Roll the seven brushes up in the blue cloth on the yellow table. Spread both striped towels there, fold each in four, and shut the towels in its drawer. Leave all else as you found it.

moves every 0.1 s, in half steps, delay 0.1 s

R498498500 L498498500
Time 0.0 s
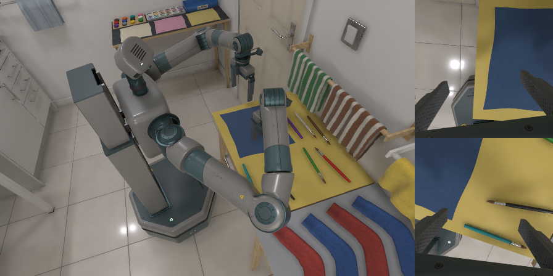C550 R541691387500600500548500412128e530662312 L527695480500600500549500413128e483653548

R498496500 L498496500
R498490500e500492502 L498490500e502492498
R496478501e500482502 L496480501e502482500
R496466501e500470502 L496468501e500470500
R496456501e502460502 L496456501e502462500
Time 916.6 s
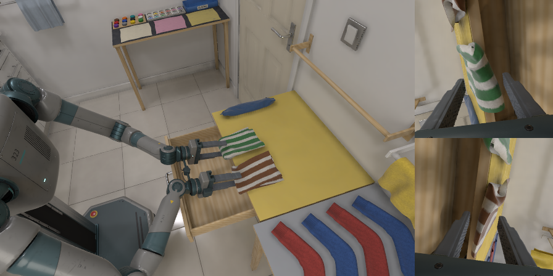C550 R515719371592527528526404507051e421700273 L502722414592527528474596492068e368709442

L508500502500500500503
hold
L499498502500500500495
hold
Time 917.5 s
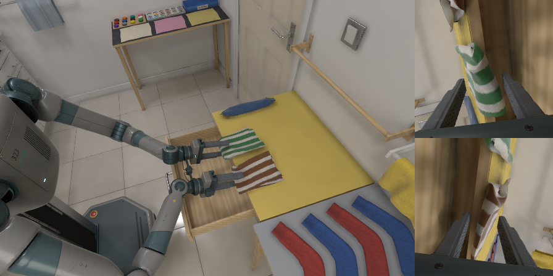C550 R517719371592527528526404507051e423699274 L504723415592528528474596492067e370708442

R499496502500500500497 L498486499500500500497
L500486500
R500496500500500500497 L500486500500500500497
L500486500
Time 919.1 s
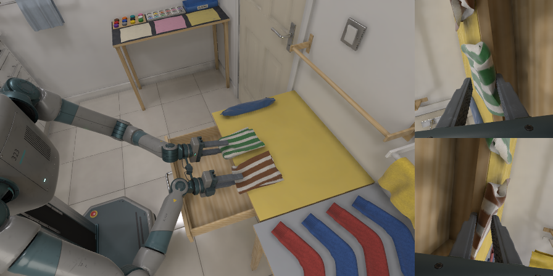C550 R517719371592528528527404507026e423699274 L504719415592527528474596492043e371708442

R498498499500500500497 L498498499500500500497
hold
R498498499501500498497 L498498499500500500497
hold
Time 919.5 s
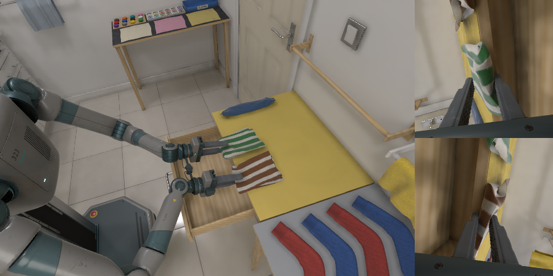C550 R517719371592528528527404507020e423699274 L504719415592528528474596492037e371708442

R498498499500500500497 L498496499500500500497
R498498501500500500500
R498498499500500500497 L498496501500500500497
hold
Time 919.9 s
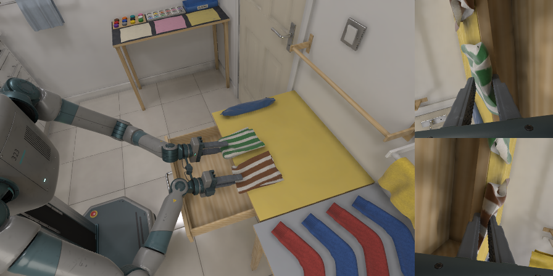C550 R517719371592528528527404507014e423699274 L504719415592528528473596492031e371708442

R498498499500500500497 L498498501500500500497
hold
R498498501500500500497 L500498500501500498497
hold
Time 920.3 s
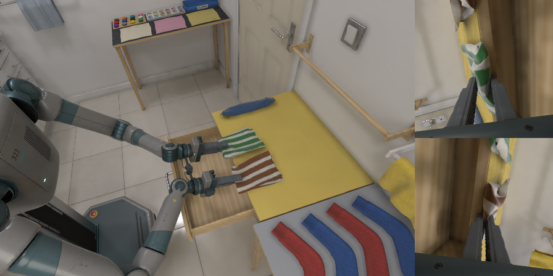C550 R517719371592528528527404507007e423699274 L504719415592528528473596492025e371708443

L498498499500500500497
hold
L498498499498500499497
R498498499500500500507
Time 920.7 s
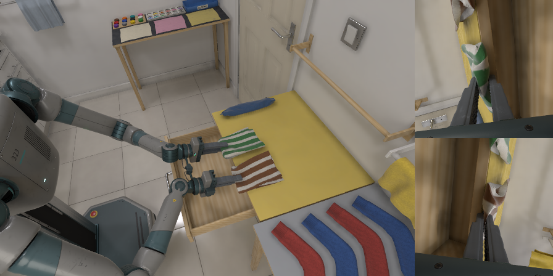C550 R517719371592527528526404507004e423699274 L504719415592528528473596492019e371708442

L498498501500500500497
L498498501500500500500
L498498501500500500497
hold
L498498499500500500497
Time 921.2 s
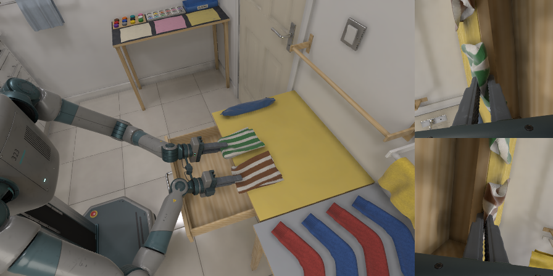C550 R517719371592527528527404507004e423699274 L504719415592528528473596492015e370708442

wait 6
R494498498
R488498497
R481498494
R477498493
R476496495498500499500
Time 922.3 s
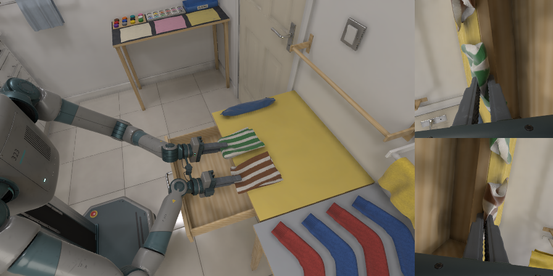C550 R516719371592528528527404507004e423699273 L504719415592528528473596492015e370708442

R480498496498500499515
R486498498498500499514
R492500498500500500517
R496502499
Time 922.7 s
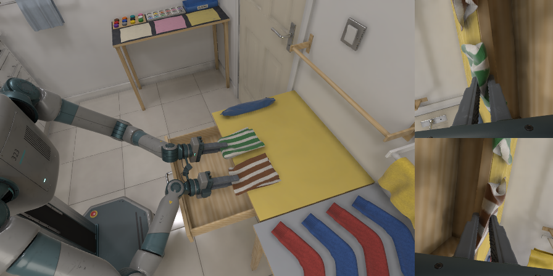C550 R513719370592528527526404508018e421700272 L504719415592528528473596492015e370708442

R498504499500500500531
R498504501
R498504501
R501504502
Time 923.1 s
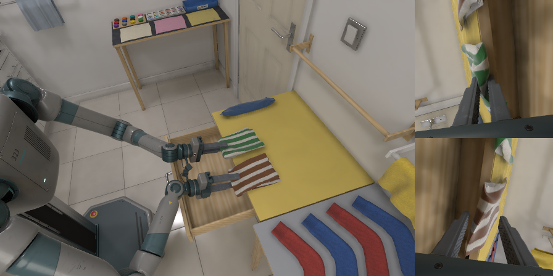C550 R513720370592528527527404508054e421700272 L504719415592528528473596492015e370708442

R508504502500500500504
R515504505
R519502506
R519502506
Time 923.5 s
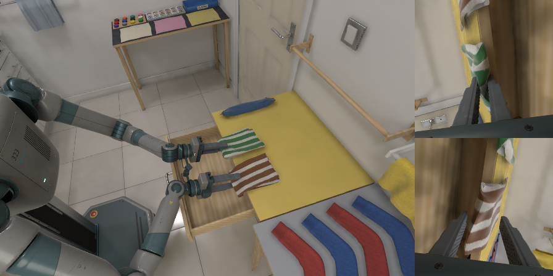C550 R514721370592528527527404508058e421700272 L504719415592528528473596492015e370708442

R517502505
hold
R506500502500500500505
hold
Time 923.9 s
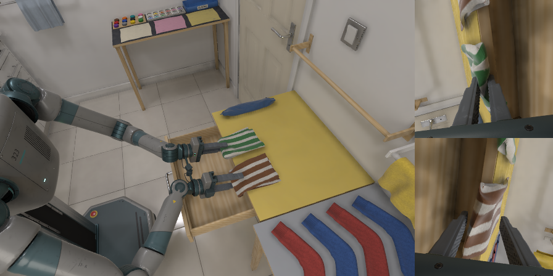C550 R517721371592528527527404508059e422700274 L504719415592528528473596492015e370708442

R499498502500500500497
R498498501
hold
hold
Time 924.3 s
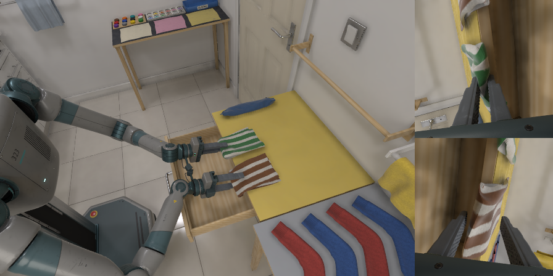C550 R517721371592528527527404508060e422700274 L504719415592528528473596492015e370708442

hold
R498494499500500500497
R498492499
R500488500500500500497
R500488500
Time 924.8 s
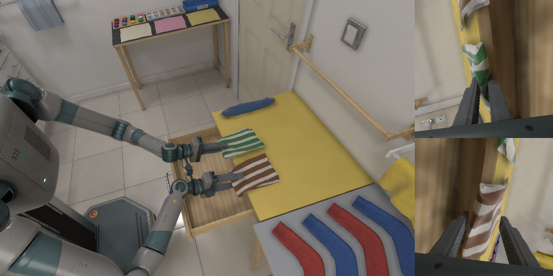C550 R517721371592528527527404508057e422700274 L504719415592528528473596492015e370708442

R500488500501500498497
R498488499
R498488499500500500497
R498488501
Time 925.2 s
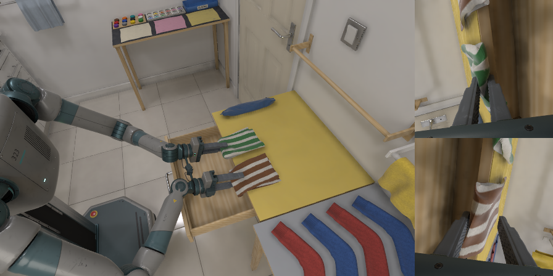C550 R517720371592528527526404508051e423699274 L504719415592528528473596492015e370708442

R499490502500500500497
hold
R500496500500500500497
hold
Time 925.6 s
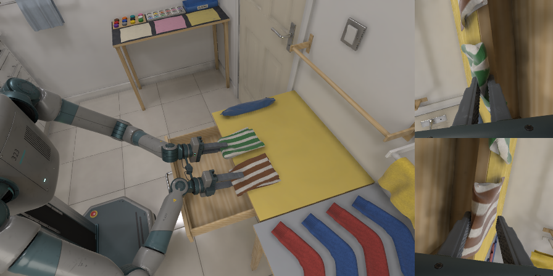C550 R517718371592528527527404508045e423699274 L504719415592528528473596492015e370708442

R498498499500500500497
hold
R498498499500500500497
hold
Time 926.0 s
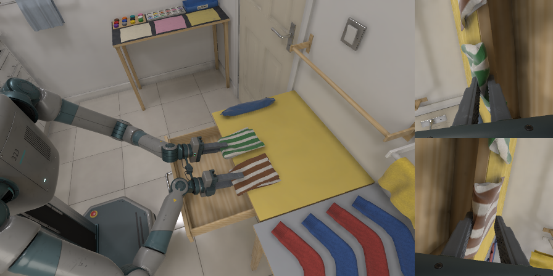C550 R517718371592528527527404508039e423699274 L504719415592528528473596492015e370708442

R498496499500500500497
hold
R498496499501500498497
hold
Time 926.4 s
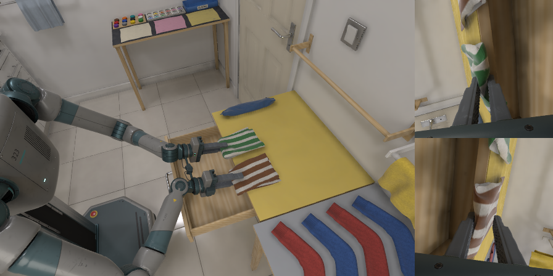C550 R517718371592528527527404508030e423699274 L504719415592528528473596492015e370708442

R498498499500500500497
hold
R498498501500500500497
hold
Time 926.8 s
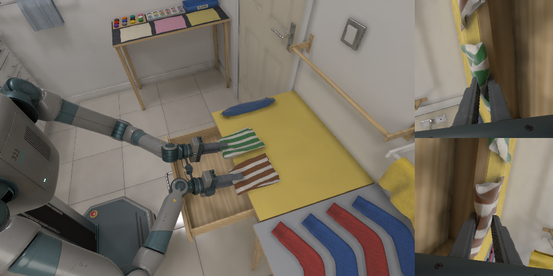C550 R517718371592528527527404508027e423699274 L504719415592528528473596492015e370708442

R498498501500500500497
hold
R500498500500500500497
hold
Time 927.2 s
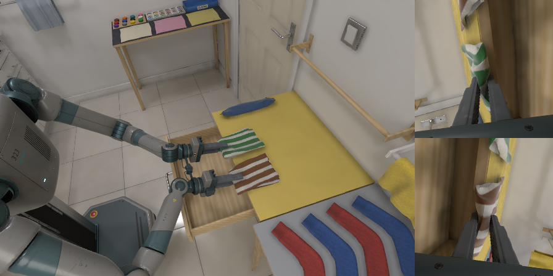C550 R517718371592528527527404508021e423699274 L504719415592528528473596492015e370708442

R500498500500500500497
hold
R498498499500500500497
hold
R498496499500500500497
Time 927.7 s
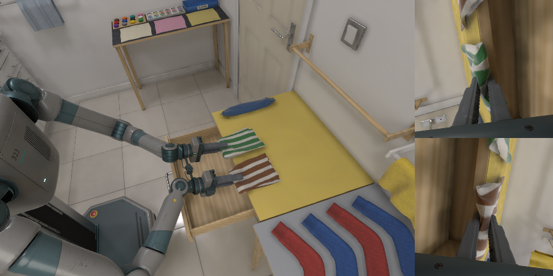C550 R517718371592528527527404508016e423699274 L504719415592528528473596492015e370708442

hold
hold
hold
R494496500500500500495 L496494499500500500495
R490494499498500499504 L492492498
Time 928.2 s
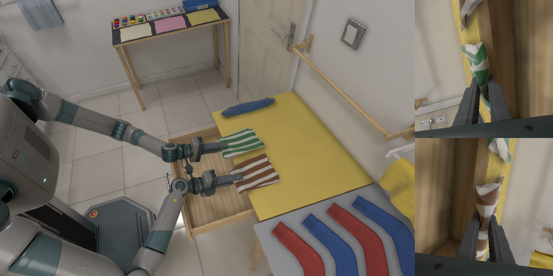C550 R517718371592528528527404508012e423699274 L504719415592528528473596492014e370708442

R484490497498500501504 L487490496499500502504
R480488496499500502504 L483488495
R478486496499500502504 L481486494499500504497
R478486496499500502500 L481484494499500504500
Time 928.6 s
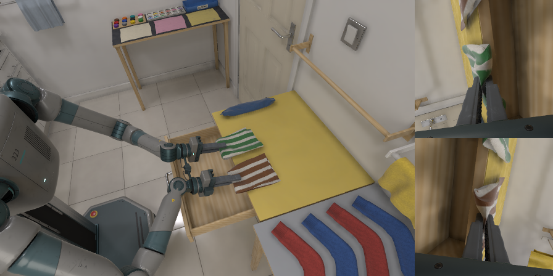C550 R515717371592529527528404509005e423699273 L502718414592529528473596492006e370708443

R480486496499500502504e505492491 L483486495
R484488497 L485488495499500502500
R488492499499500502500
hold
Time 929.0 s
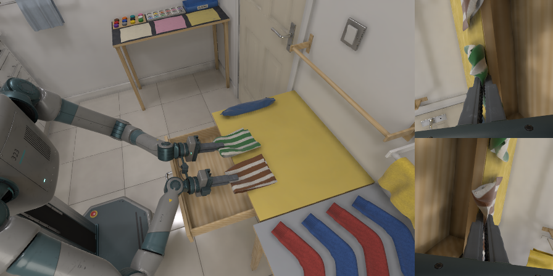C550 R512715370591530527529405509004e423698271 L500716414591530527471595491006e369708443

R496496499 L496496499
hold
hold
hold
hold
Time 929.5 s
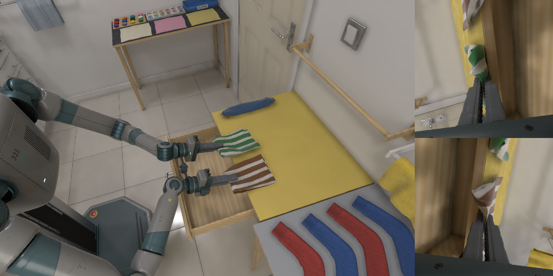C550 R512715370591531527529405509004e423698271 L499716413591530527471595491006e369708443

R496490499498500506500 L496490501498500506500
R492482498497500512500 L492482500496500513500
R488472497494500519500 L488470499494500521500
R486464498493500525500 L486464498493500525500
R486458498491500531500 L486456498491500531500
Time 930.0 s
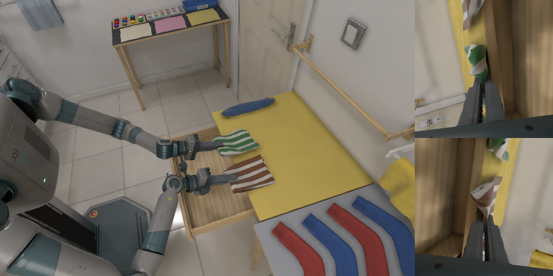C550 R511713369590535527534406510004e425696271 L498714413590536527466593490006e371707444

R486452498490500535500 L487452496490500535500
R488450499489500536500 L487448496489500536500
R487446500489500538500 L488446497489500538500
R487446500489500538500 L488444497489500538500
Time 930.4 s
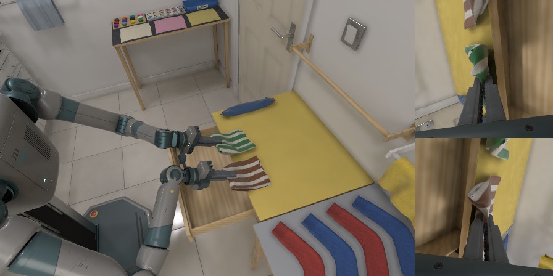C550 R510707369583551524549414515004e432689272 L497707413582551525451586485006e378701445

R489446501489500538500 L490444497489500538500
R489450501489500536500 L490448497489500536500
R489452501490500535500 L490452497492500533500
R489458501491500529500 L490458499493500529500
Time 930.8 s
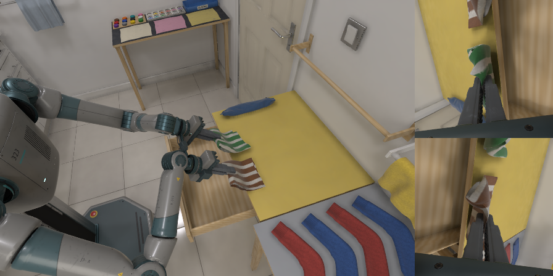C550 R508699369571568521565426519004e440681277 L495699412570568521435573480006e389693444

R492464500493500523500 L492464500493500523500
R494476500495500515500 L492476500495500515500
hold
L496494499499500504500
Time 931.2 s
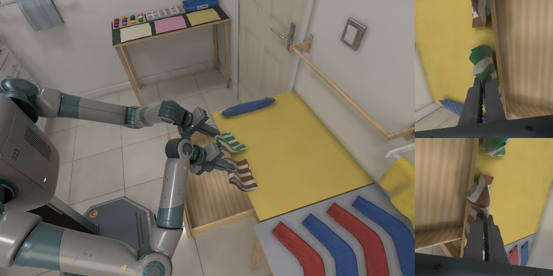C550 R507694369560578518574437522004e445674282 L494694412560578518425563477006e396687442

L498496499
hold
hold
hold
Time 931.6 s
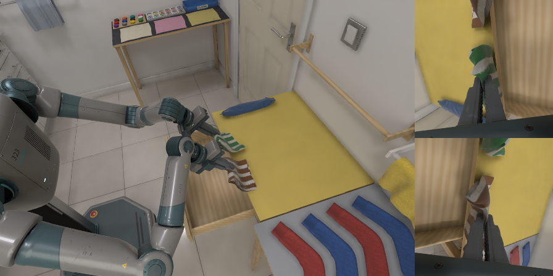C550 R507693369559579518575438523004e446674282 L494693412559579518424561477006e397686442

R496480499 L498482499
R496464499 L496466499
R494446500 L494448500
R491438502 L491440502
R488438505 L489438503
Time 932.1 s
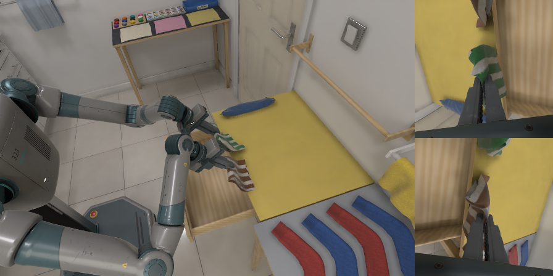C550 R507689369559579518575438523004e447672283 L494689412559579517424561477006e398684442

R486442504 L488440505
R486450504 L486450504
R487462502499500502500 L486462504
R490484505 L490484505499500502500
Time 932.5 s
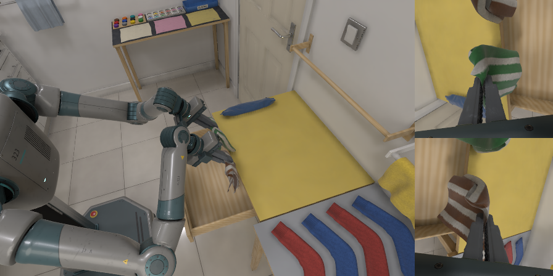C550 R505681369559579518575438523004e449668285 L493681413559579517424561477006e401680442

R496506507499500504500 L494508507
R502530509498500506500 L502530509499500504500
R507548511498500506500 L507548511498500506500
R516558511498500508500 L515558513498500508500
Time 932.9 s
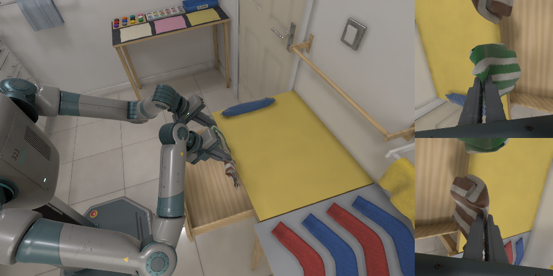C550 R505680370558580517576440523004e450667286 L492680413558580517424560477006e401680443

R521564513497500510500 L521564513497500510500
R528566512497500512500 L528566512497500512500
R528566510497500512500 L528564510497502512500
R521548508 L521548508
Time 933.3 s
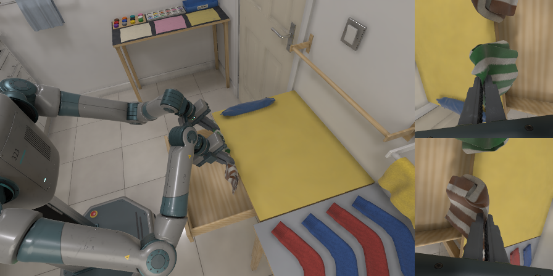C550 R508690372554583516579444524004e449669288 L495690415554583516421556476006e400681443

hold
hold
hold
hold
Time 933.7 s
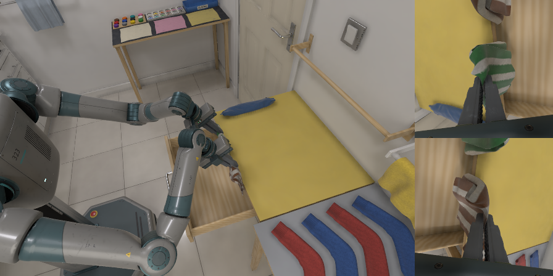C550 R511696373551585515581447524004e448671290 L498696416551585515419553476006e400682442

hold
hold
hold
hold
